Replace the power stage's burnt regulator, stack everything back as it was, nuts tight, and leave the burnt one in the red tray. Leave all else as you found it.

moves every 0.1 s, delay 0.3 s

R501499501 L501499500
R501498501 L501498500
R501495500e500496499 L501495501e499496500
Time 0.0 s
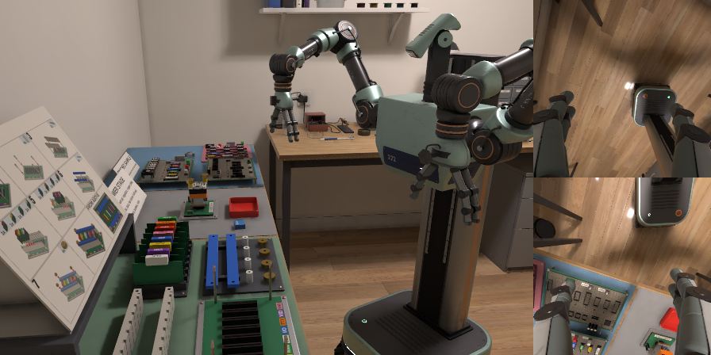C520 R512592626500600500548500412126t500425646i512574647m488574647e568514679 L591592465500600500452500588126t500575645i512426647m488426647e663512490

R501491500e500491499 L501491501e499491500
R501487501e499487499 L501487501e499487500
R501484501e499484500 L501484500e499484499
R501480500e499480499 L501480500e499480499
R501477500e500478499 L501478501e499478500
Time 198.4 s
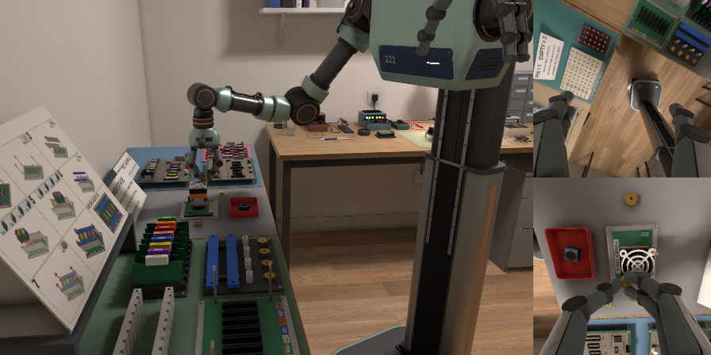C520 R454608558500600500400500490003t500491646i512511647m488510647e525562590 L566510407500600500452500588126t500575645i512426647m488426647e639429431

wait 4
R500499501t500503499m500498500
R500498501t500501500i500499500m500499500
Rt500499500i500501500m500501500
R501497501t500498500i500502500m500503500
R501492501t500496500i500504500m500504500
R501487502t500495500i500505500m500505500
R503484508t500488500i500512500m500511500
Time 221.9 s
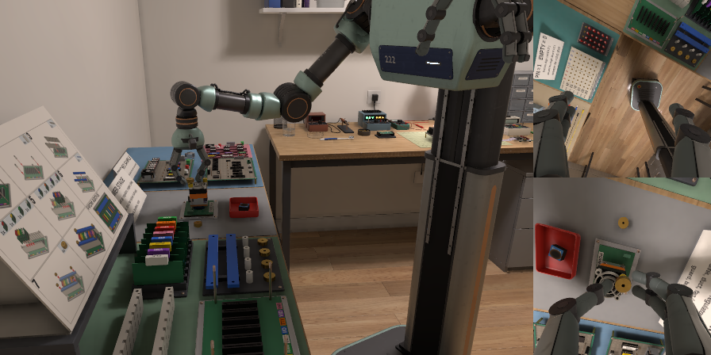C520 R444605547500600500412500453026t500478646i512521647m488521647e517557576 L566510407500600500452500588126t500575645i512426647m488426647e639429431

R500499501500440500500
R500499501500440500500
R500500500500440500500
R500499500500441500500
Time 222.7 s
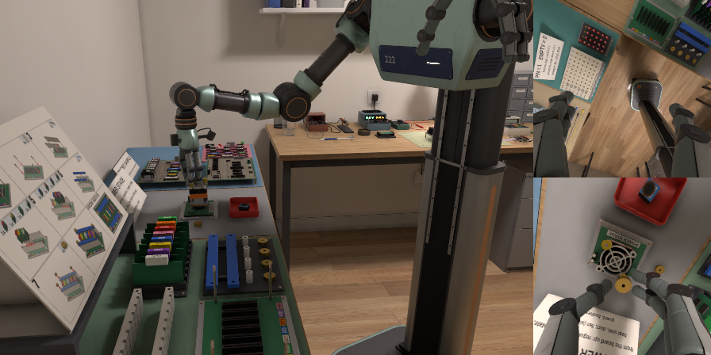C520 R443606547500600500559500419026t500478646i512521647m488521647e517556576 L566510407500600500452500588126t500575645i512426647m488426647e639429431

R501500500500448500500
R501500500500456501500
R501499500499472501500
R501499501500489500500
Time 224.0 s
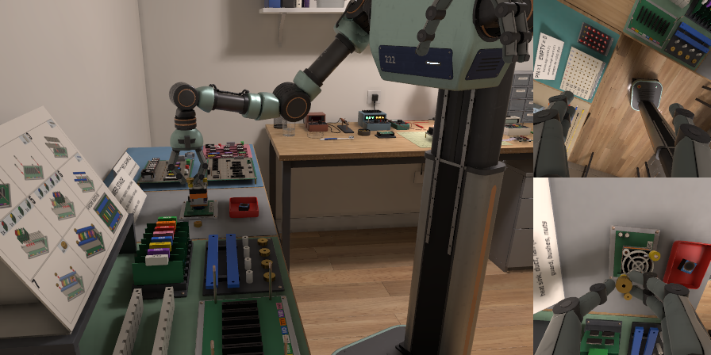C520 R443606547500600500597500522018t500482646i512517647m488517647e517556575 L566510407500600500452500588126t500575645i512426647m488426647e639429431

R501499502500543500500t500505498i500495498m500496498
R501499502500553500500t500508496i500492497m500494497
R501499502500558500500
R501499502500559500500t500508496
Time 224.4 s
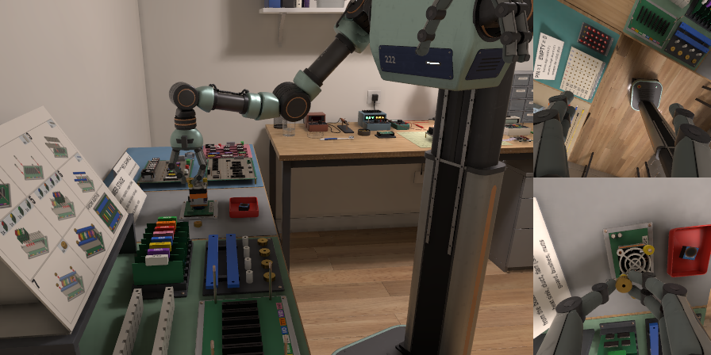C520 R443606547500600500600500494015t500484646i512516647m488515647e517556575 L566510407500600500452500588126t500575645i512426647m488426647e639429431

R502499501500559500500t500509496i500492497m500493498
R502499501500559500500t500510496i500491497
R502498501500559500500
R502498500500560500500
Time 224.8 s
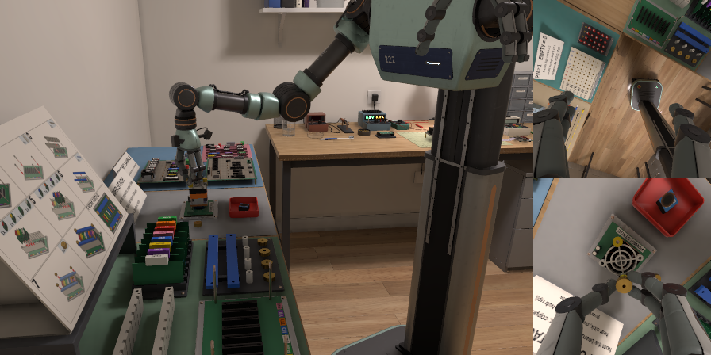C520 R443606547500600500563500422013t500485645i512515647m488515646e517556576 L566510407500600500452500588126t500575645i512426647m488426647e639429431

R502499500500559500500
R502499500500560500500
R502498500500560500500
R502498499500560500500
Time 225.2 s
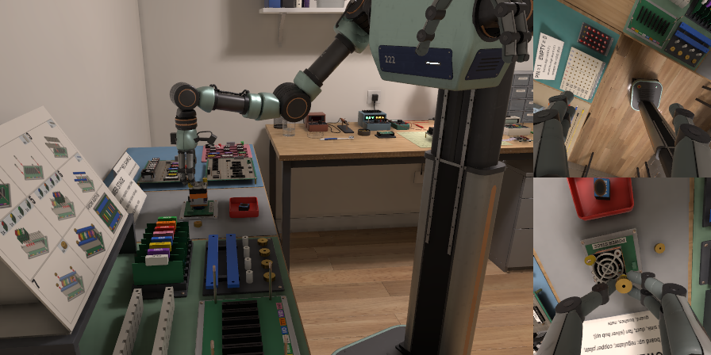C520 R443606547501600500483500401012t500485645i512515647m488514646e517556576 L566510407500600500452500588126t500575645i512426647m488426647e639429431

R501499499500560500500
R501499499500560500500
R501498499500559500500
R500499499500560500500
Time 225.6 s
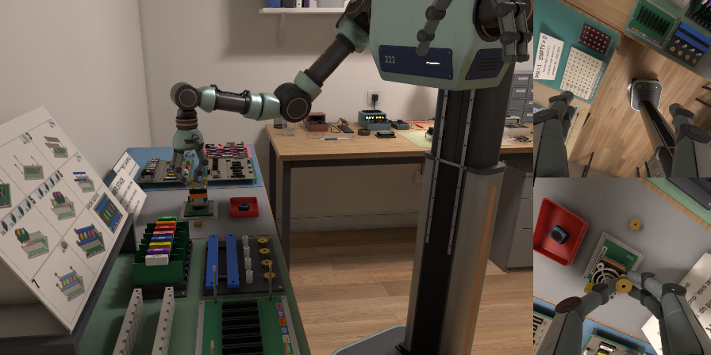C520 R444606547501600500415501448012t500485645i512515647m488514646e517557576 L566510407500600500452500588126t500575645i512426647m488426647e639429431

R500499499500560500500
R500498499500559501500
R500499499500560501500
R499499500500559500500
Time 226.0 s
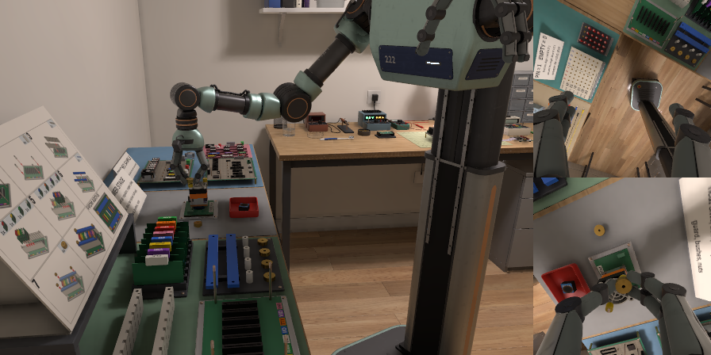C520 R444606547501600500405501530012t500485645i512514646m488514646e517557576 L566510407500600500452500588126t500575645i512426647m488426647e639429431

R499498500500559500500
R499498500500560500500
R499499500500560500500
R499499501500560500500
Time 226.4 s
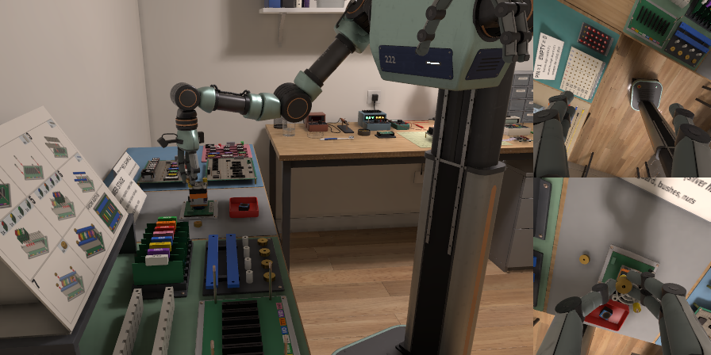C520 R444606546501600500460500592012t500485645i512514647m488514646e517557575 L566510407500600500452500588126t500575645i512426647m488426647e639429431

R499499501500560500500
R499499501500554500500
R500499501500546500500
R500499501500532500500
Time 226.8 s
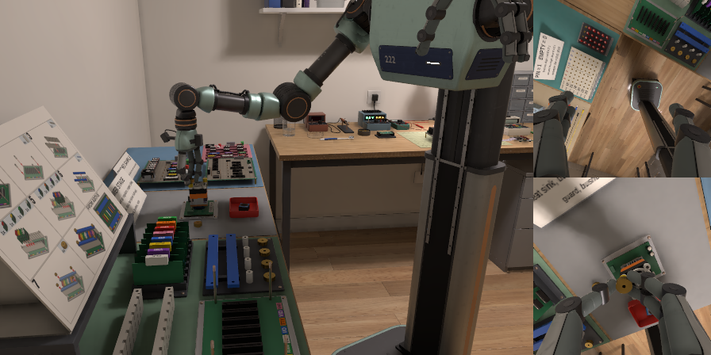C520 R443606546501600500543500590012t500485645i512515647m488514646e517556575 L566510407500600500452500588126t500575645i512426647m488426647e639429431

R500499501500515500500
hold
hold
Rt500507498i500494498m500495498
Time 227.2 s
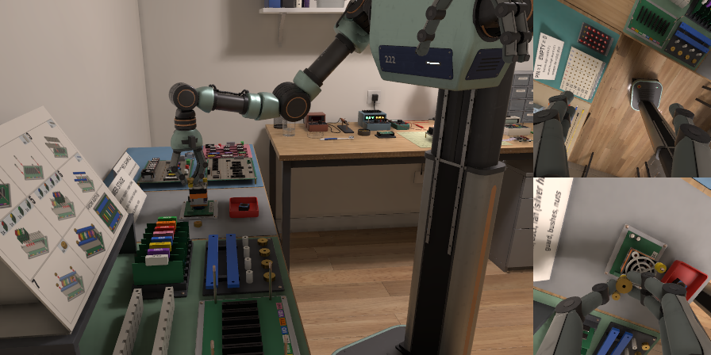C520 R443606546501600500585499553012t500485645i512515647m488514646e517556575 L566510407500600500452500588126t500575645i512426647m488426647e639429431

R501499501500498501500t500502499i500498499m500498499
R501499501500494501500t500499500i500501500m500501500
R501499501500488500500t500498500i500502500m500502500
R501499501500476500500t500497500i500503500m500504500
R501499500500463500500t500496500i500504500m500505500
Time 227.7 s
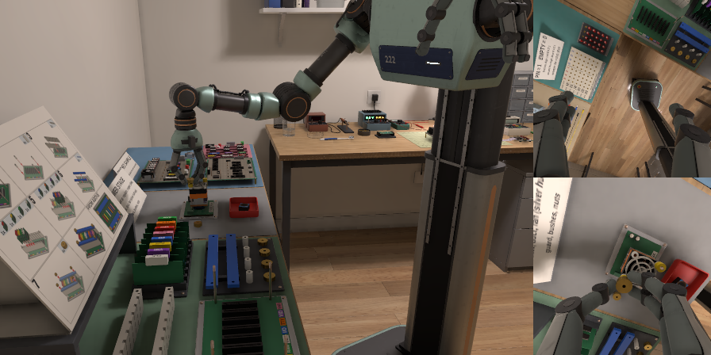C520 R443606546500600500584500554014t500484645i512516647m488515646e517556575 L566510407500600500452500588126t500575645i512426647m488426647e639429431

R501499500500452500500t500496500m500505500
R502499500500445500500t500497500m500503500
R502499501500443500500t500498500
R502499501500442500500
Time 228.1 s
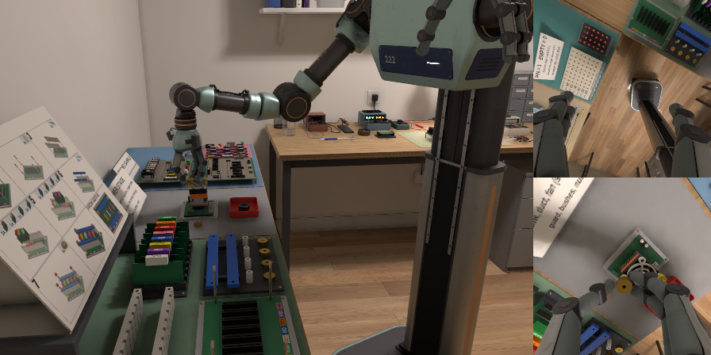C520 R443606546500600500556500583021t500481645i512519647m488519647e517556575 L566510407500600500452500588126t500575645i512426647m488426647e639429431

R502499501500441500500
R502499501500442500500
R502499501499441500500
R502499502499441500500
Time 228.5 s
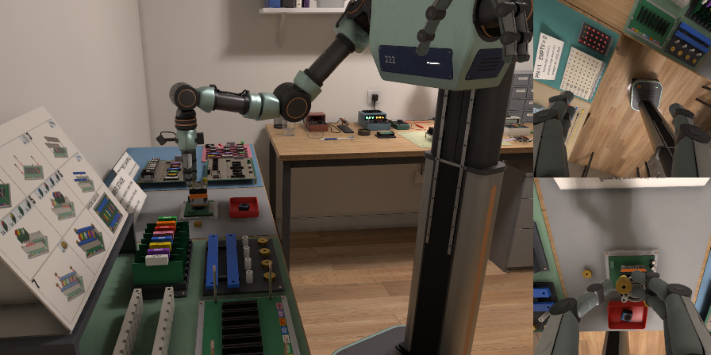C520 R443606546500600500478500597026t500478645i512521647m488521647e517556575 L566510407500600500452500588126t500575645i512426647m488426647e639429431

R501499502500442500500
R501499502500442500500
R501499501500442500500
R501499502500441501500
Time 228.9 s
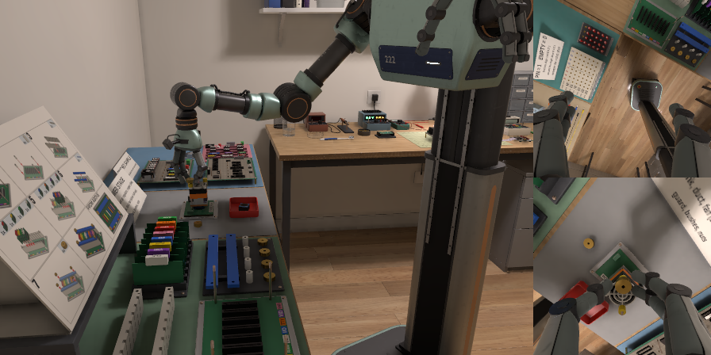C520 R444606547500600500412500548026t500478645i512521647m488521647e517557576 L566510407500600500452500588126t500575645i512426647m488426647e639429431

R501499501500442501500
R501499502500442500500
R500499501500441500500
R499499501500442500500
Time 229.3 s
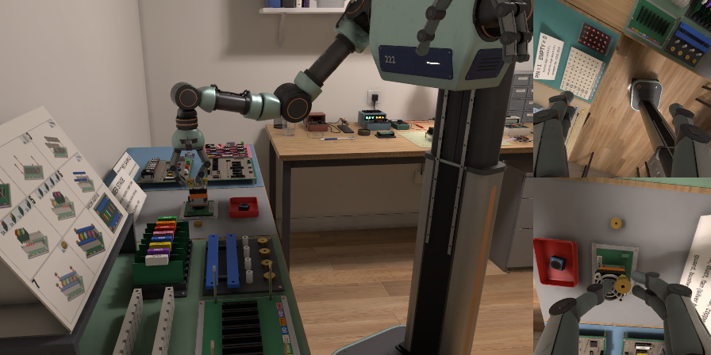C520 R444606547500600500405500468026t500478645i512521647m488521647e518557576 L566510407500600500452500588126t500575645i512426647m488426647e639429431

R500499501500442500500
R500499501500442500500
R500499501500442500500
R500499500500442500500
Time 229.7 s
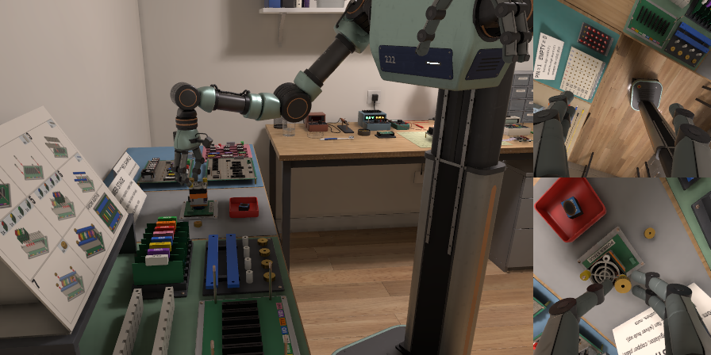C520 R443606547500600500462500408026t500478645i512521647m488521647e517557576 L566510407500600500452500588126t500575645i512426647m488426647e639429431

R500499500500442500500
R500499500500441500500
R500499500500441500500
R501499500500441500500
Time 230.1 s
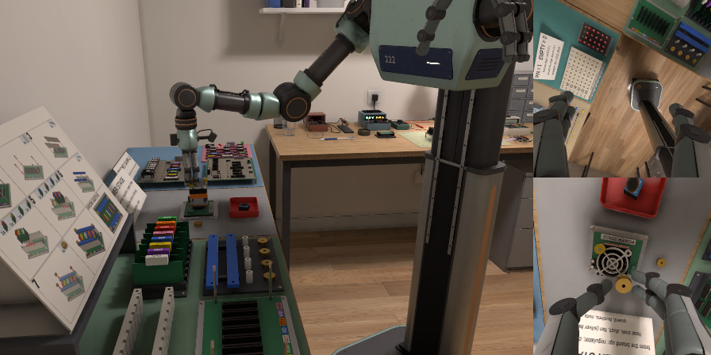C520 R443606547500600500542500409026t500478645i512521647m488521647e517556576 L566510407500600500452500588126t500575645i512426647m488426647e639429431

R501499500500442501500
R501499500499447501500
R501499500500457500500
R501499500500473500500
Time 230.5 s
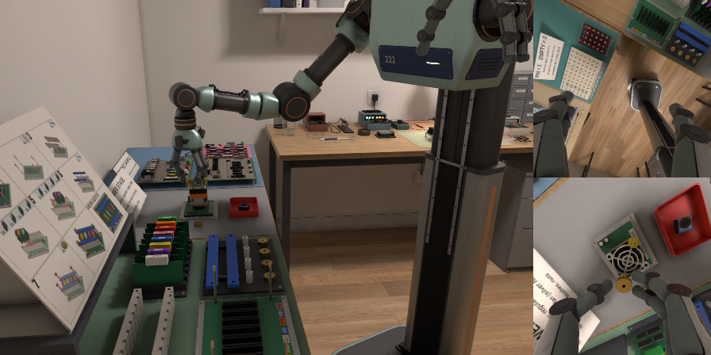C520 R443606547501600500596500471026t500478645i512521647m488521647e517556575 L566510407500600500452500588126t500575645i512426647m488426647e639429431

hold
R500499501500498500500
hold
R501499501
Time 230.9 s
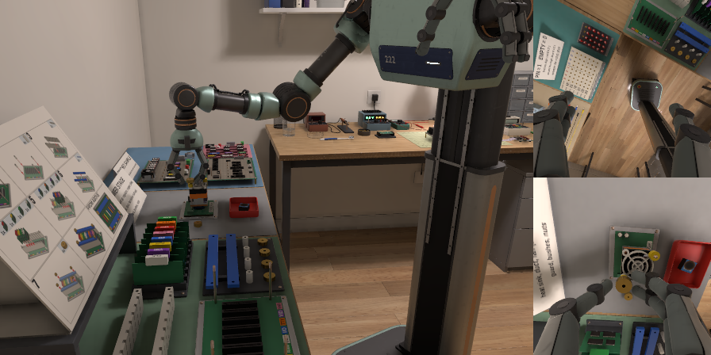C520 R443606547500600500597500523026t500478645i512521647m488521647e517556575 L566510407500600500452500588126t500575645i512426647m488426647e639429431

Rt500502500i500496500m500497500
Rt500505500i500494500m500495500
R501499501500501500500i500494500m500495500
R501499501500502500500t500505500i500494499m500495500
R501499501500503500500t500505500i500497499m500495500
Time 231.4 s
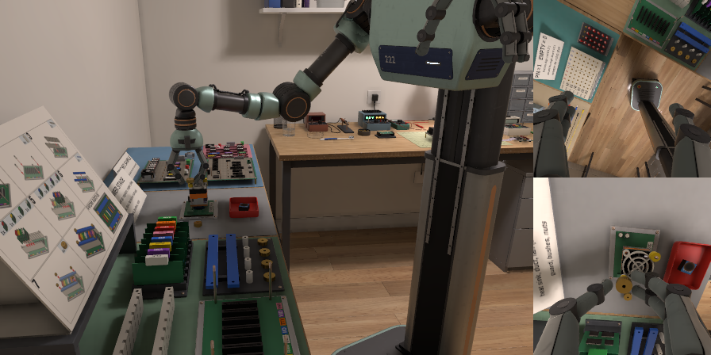C520 R443606547500600500597500523023t500479645i512519647m488520647e517556575 L566510407500600500452500588126t500575645i512426647m488426647e639429431

R500499501500514500500t500501500i500499499m500495500
R500499501500529500500t500503499i500496499m500498499
R501499501500543500500t500507497i500493498m500495498
R501499501500553500500i500492497m500495497
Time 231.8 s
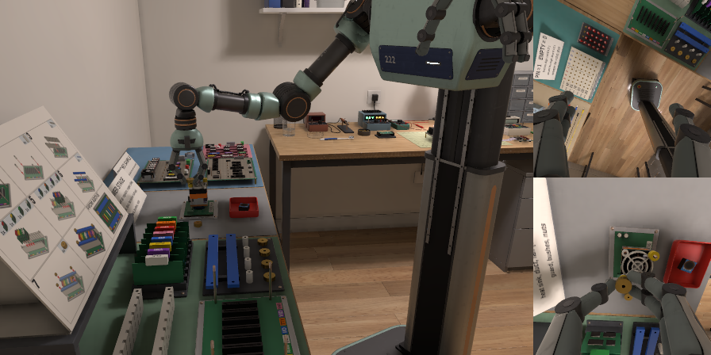C520 R443606547500600500598500519015t500484646i512515647m488515647e517556575 L566510407500600500452500588126t500575645i512426647m488426647e639429431

R501499501500558500500t500508497m500494498
R501499501500560500500
R501499501500560500500t500509497i500492498m500494498
R502499501500560500500t500510496m500493497
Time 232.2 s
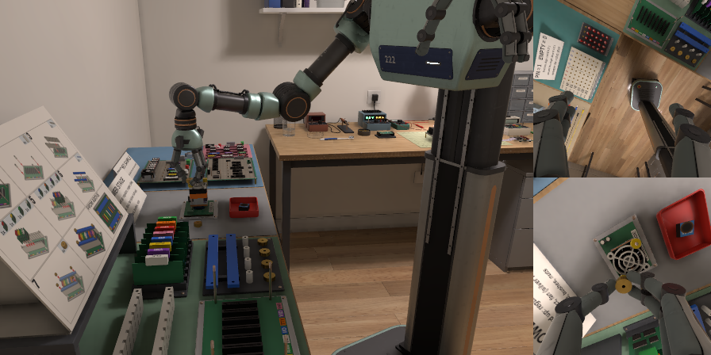C520 R443606547501600500590500457013t500484645i512514647m488515646e517556575 L566510407500600500452500588126t500575645i512426647m488426647e639429431

R502499501500559500500t500511496i500491497m500492497
R502499501500559500500
R502499500500559500500
R502499500500560500500t500510496m500493498
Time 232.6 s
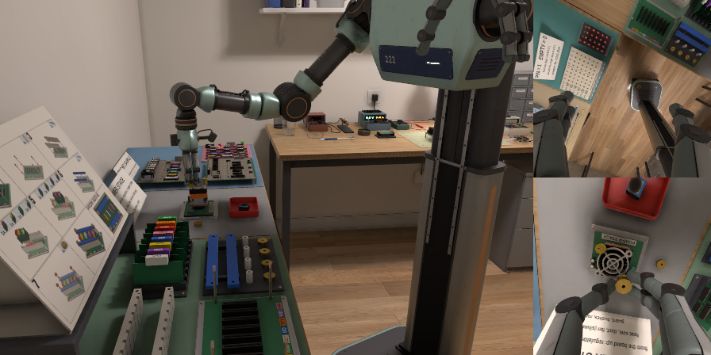C520 R443606547500600500525500403012t500485645i512514647m488514646e517556576 L566510407500600500452500588126t500575645i512426647m488426647e639429431

R502499500500559500500t500511496
R501499500500559500500
R501499500500559500500
R501499499500560500500
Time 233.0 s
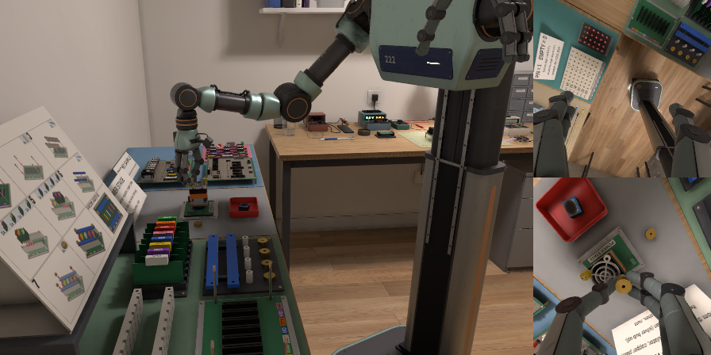C520 R444606547500600500443500418012t500485645i512514647m488514646e517557576 L566510407500600500452500588126t500575645i512426647m488426647e639429431

R501499499500560500500
R501499499500561500500
R500499500500559500500
R500499500500559500500
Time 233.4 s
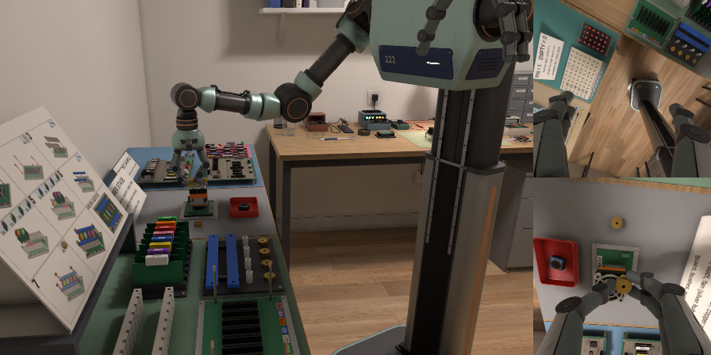C520 R444606547500600500401500488012t500485645i512514647m488514647e517557576 L566510407500600500452500588126t500575645i512426647m488426647e639429431

R500499500500560500500
R500499500500559500500
R500499500500559500500
R500499500500560500500
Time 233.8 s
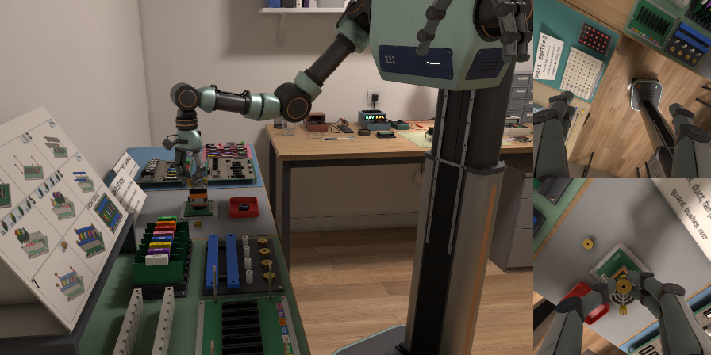C520 R444606547501600500426500567012t500485646i512514647m488514647e517557576 L566510407500600500452500588126t500575645i512426647m488426647e639429431

R500499500500560500500
R500499501500559500500
R500499501500560500500
R500499501500554500500
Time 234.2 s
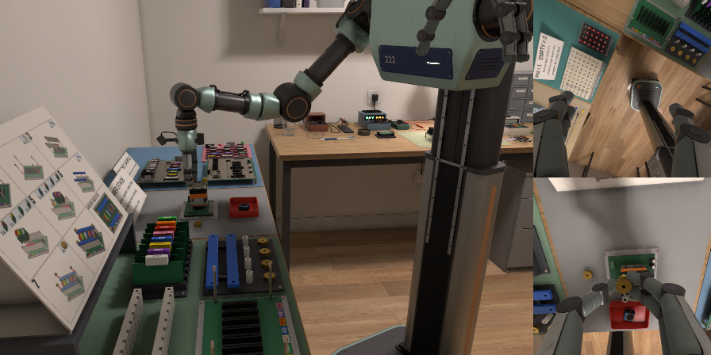C520 R443606546500600500502500600012t500485645i512514647m488514647e517556575 L566510407500600500452500588126t500575645i512426647m488426647e639429431

R500499501500547500500
R500499501500531500500t500509496i500492497
R501499501500515500500t500507497i500493498m500495498
hold
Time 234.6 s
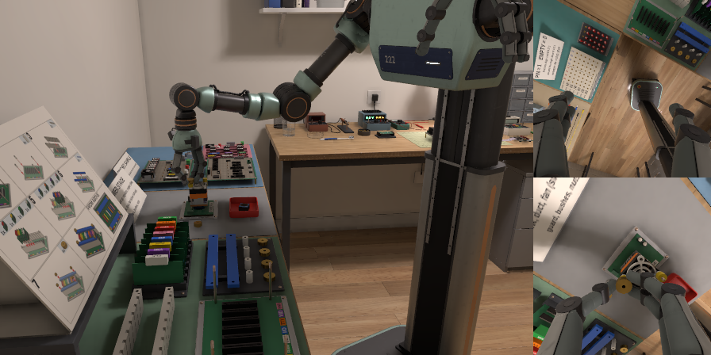C520 R443606546500600500573500568012t500485645i512514647m488514647e517556575 L566510407500600500452500588126t500575645i512426647m488426647e639429431

hold
hold
hold
hold
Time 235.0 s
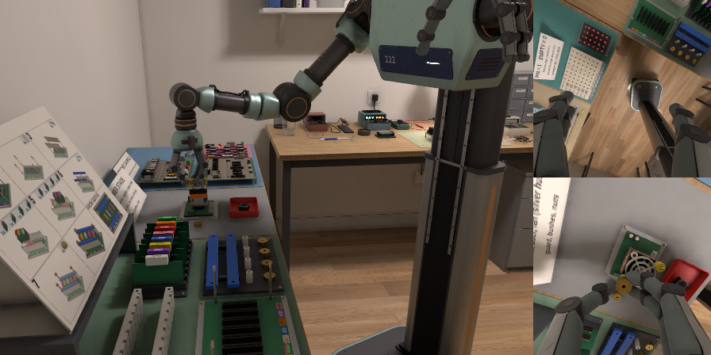C520 R443606547500600500586500552013t500485645i512514647m488514647e517556575 L566510407500600500452500588126t500575645i512426647m488426647e639429431

R501499501
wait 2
R501499501500499500500t500506498i500495499m500496499
R501499501500498500500t500502500i500499500m500499500
R501499501500495500500t500499500i500501500m500501500
R501499501500489500500t500498500i500502500m500502500
R501499501500475500500t500497500i500503500m500504500
R501499500500463500500t500496500i500505500m500505500
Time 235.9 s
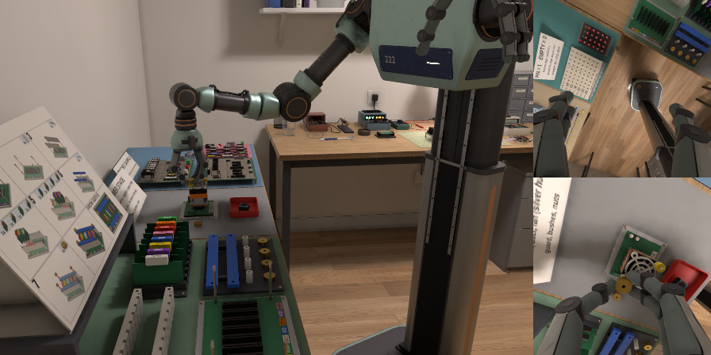C520 R443606547500600500585500553013t500484646i512514647m488515647e517556575 L566510407500600500452500588126t500575645i512426647m488426647e639429431

R502499500500452500500t500495499i500505499
R502499500500446501500t500497499
R502499501499442501500
R502499501500441500500
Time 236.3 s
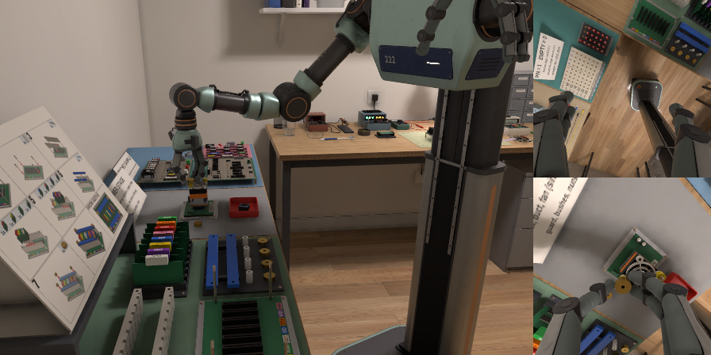C520 R443606547501600500563499578020t500481646i512518647m488518647e517556575 L566510407500600500452500588126t500575645i512426647m488426647e639429431

R501499501500441500500
R501499500500443500500
R501499501500442500500
R502499502500442500500
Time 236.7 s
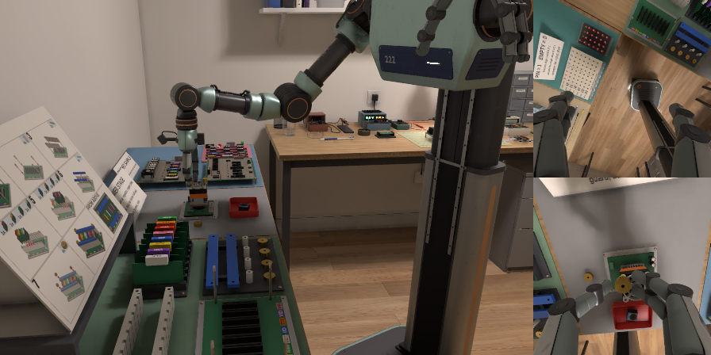C520 R444606547500600500487500599026t500478645i512521646m488520647e517557576 L566510407500600500452500588126t500575645i512426647m488426647e639429431

R502499502500441500500
R501499502500443500500
R501499501500443500500
R501499502500441500500
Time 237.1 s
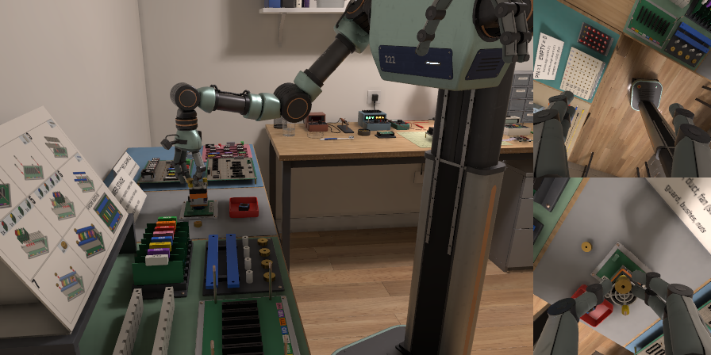C520 R444606547500600500418500557026t500478645i512521646m488520647e518557576 L566510407500600500452500588126t500575645i512426647m488426647e639429431

R501499502500441500500
R500499502499443500500
R500499501499442500500
R500499501500441500500
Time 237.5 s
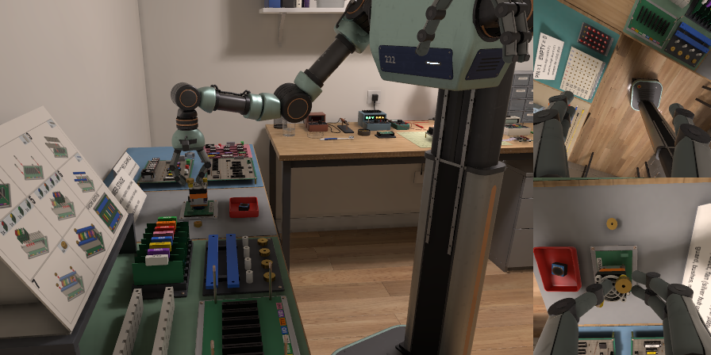C520 R444606547500600500403500477026t500478645i512521646m488520647e518557576 L566510407500600500452500588126t500575645i512426647m488426647e639429431

R500499500500441500500
R500499500500441500500
R500499501500442501500
R500499501500442501500
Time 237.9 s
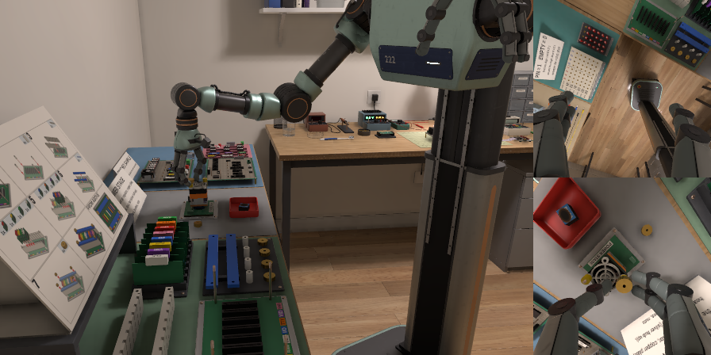C520 R444606548500600500451500413026t500478645i512521646m488520647e517557576 L566510407500600500452500588126t500575645i512426647m488426647e639429431

R500499501500442500500
R500499500500441500500
R500499499500442500500
R500499499500441500500
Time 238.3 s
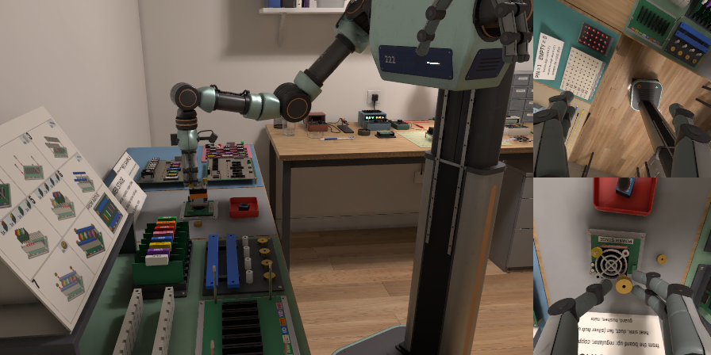C520 R443606548500600500532500405026t500478645i512521646m488520647e517557576 L566510407500600500452500588126t500575645i512426647m488426647e639429431

R501499500500442500500
R501499500500449500500
R501499500500457500500
R501499500500473501500
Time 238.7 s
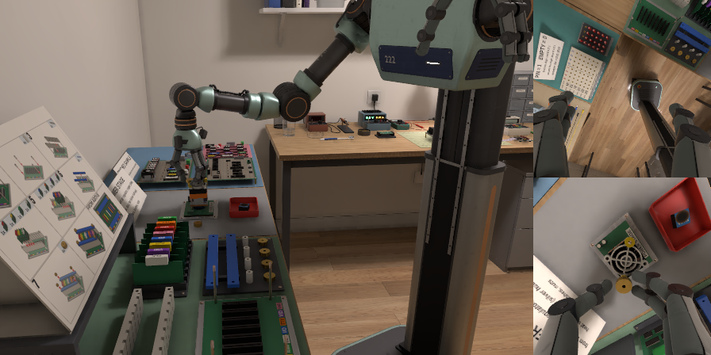C520 R443606547500600500592500462026t500478645i512521646m488520647e517556576 L566510407500600500452500588126t500575645i512426647m488426647e639429431

R501499501500488501500
R501499501500497500500
hold
hold
